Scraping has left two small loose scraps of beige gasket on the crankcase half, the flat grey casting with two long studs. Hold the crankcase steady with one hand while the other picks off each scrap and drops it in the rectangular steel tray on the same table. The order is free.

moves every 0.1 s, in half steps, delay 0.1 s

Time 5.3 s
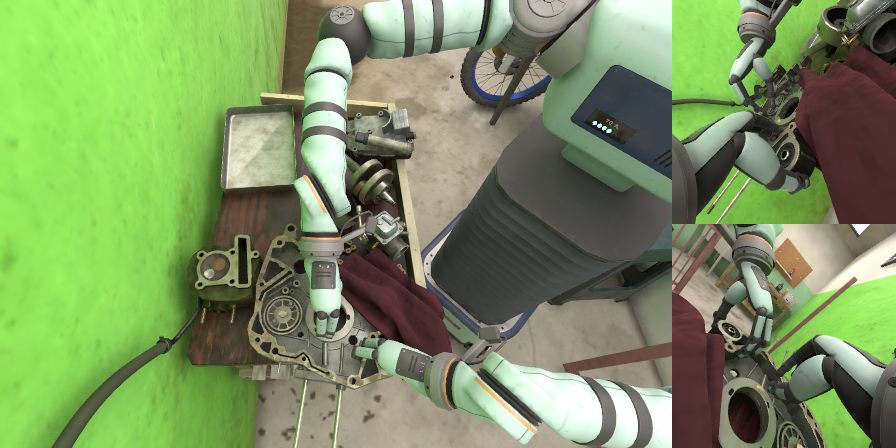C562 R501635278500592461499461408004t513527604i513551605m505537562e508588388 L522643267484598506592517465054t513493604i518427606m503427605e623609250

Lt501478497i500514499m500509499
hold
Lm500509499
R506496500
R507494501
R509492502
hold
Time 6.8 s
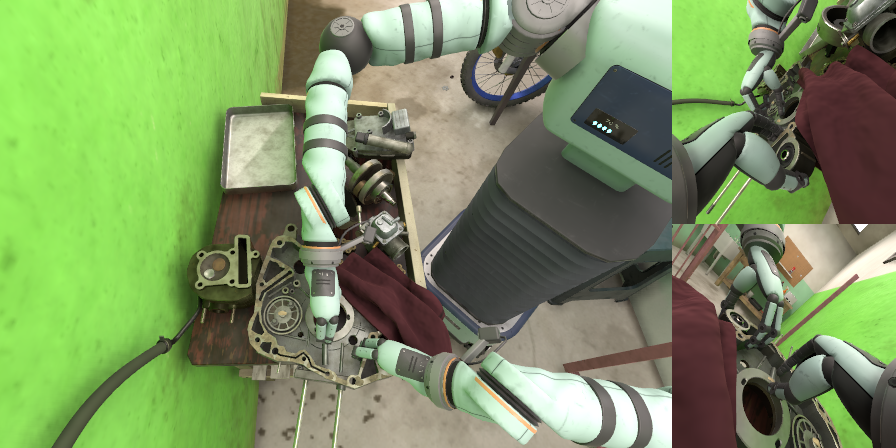C562 R501641277500592461498461408005t513527604i513552605m505537562e508591387 L522643267484599506592517465053t512492605i518427606m503427605e623609250

R504506501
hold
hold
hold
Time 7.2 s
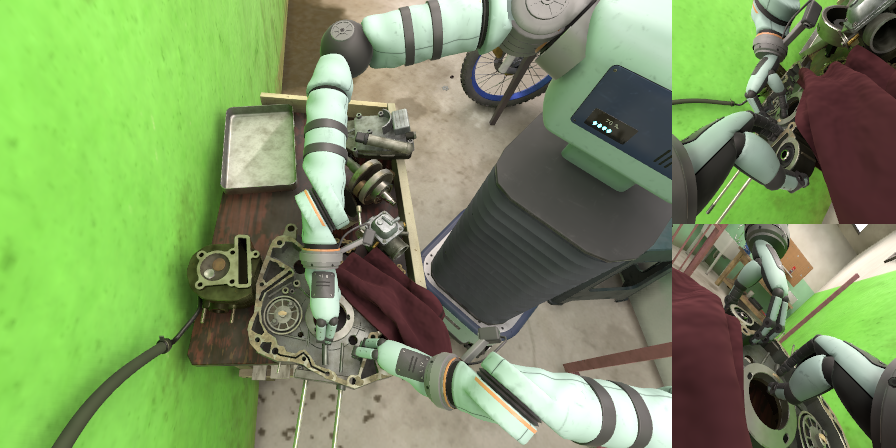C562 R501643277499592461498461408005t513527604i513552605m505537562e509593386 L522643267484599506592517465053t512492605i518427606m503427605e623609250

Rt500505500i501496500
Lt502479497i499514499
Ri501495500
Rt499504500i500495500
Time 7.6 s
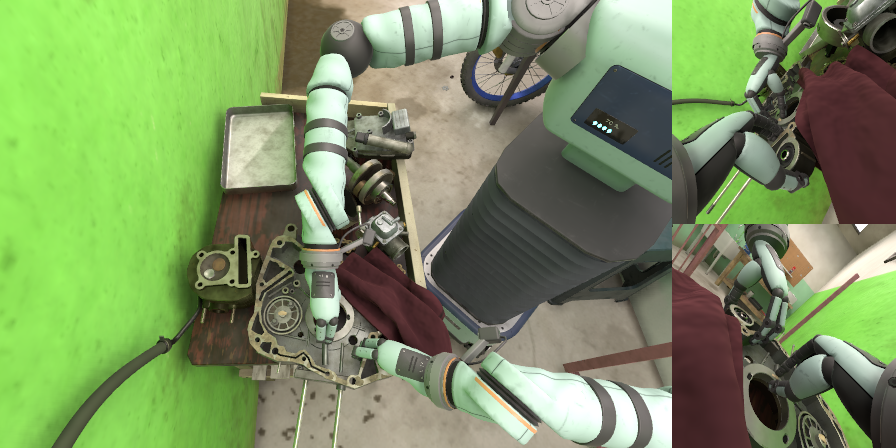C562 R501643277499592461498461408000t513530604i514550606m505536562e509593386 L522643267484599506592517465053t513492605i517427606m503427605e623609250

Rt499500500i500494500
Rt500499500i501493499
Rt500502499i501496498
Rm500500499
